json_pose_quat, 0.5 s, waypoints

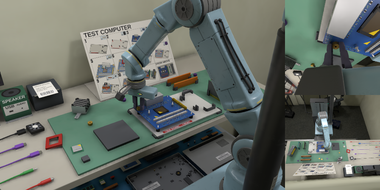R 521 96 51, 0 0 -100, -85 -53 0, 16. Base. Camera -257 564 625, 73 -46 -50, -55 -84 -2
{"arm": {"position": [0.521, 0.096, 0.051], "rotation": [0.001, -0.874, 0.486, 0.000], "gripper": 0.016}, "base": [0.000, 0.000, 0.000]}

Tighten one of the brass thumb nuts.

{"arm": {"position": [0.523, 0.093, 0.052], "rotation": [0.001, -0.765, 0.644, 0.000], "gripper": 0.009}}
